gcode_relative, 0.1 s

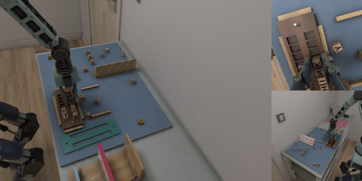R 402 -131 56, 0 -1 -100, 100 0 0, 25. Base. Camera 351 -778 781, 37 59 -72, 90 -42 11

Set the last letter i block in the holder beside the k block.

G91 G1 X-0.1 Y0.0 Z6.1
